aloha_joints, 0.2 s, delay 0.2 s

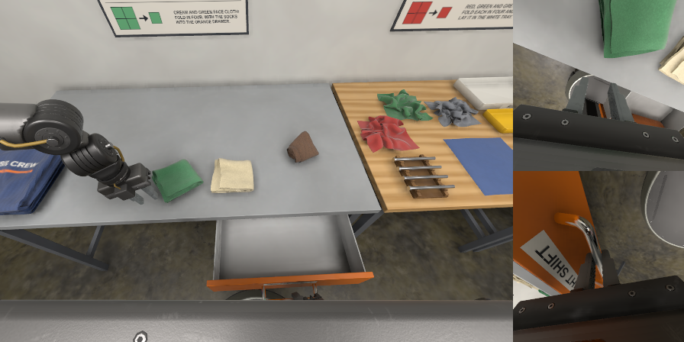R joints 10 34 -119 116 73 -40 -56, 187 -120 724, 55 37 -75, -79 -4 -61, 12. L joints 98 54 -121 121 -57 -6 -10, 428 321 927, 5 -16 -99, 30 -94 17, 33. Torso joints 801. Base. Head 0 54. Camera 123 1 1486, 58 0 -81, 0 -100 0
[1.717, 0.950, -2.118, 2.113, -0.990, -0.110, -0.178, 0.30, 0.170, 0.598, -2.068, 2.018, 1.269, -0.692, -0.971, 0.11, 0.801, 0.000, 0.000, 0.000, 0.001, 0.950]

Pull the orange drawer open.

[1.718, 0.951, -2.118, 2.116, -0.991, -0.111, -0.176, 0.30, 0.138, 0.597, -2.070, 2.018, 1.291, -0.670, -0.991, 0.07, 0.801, 0.000, 0.000, 0.000, 0.002, 0.949]
